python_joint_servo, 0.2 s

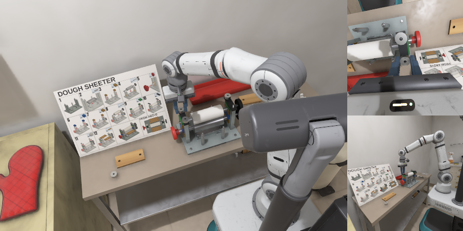R joints -29 10 106 0 64 -148, 462 217 924, 0 0 -100, 6 100 0, 24. Torso joints 319. Base. Camera -227 367 1697, 65 -11 -75, -28 -95 -10
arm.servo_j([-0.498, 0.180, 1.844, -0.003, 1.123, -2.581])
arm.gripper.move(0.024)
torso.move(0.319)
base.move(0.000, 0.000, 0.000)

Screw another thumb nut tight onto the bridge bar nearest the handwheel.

arm.servo_j([-0.501, 0.182, 1.842, 0.000, 1.123, -2.134])
arm.gripper.move(0.000)
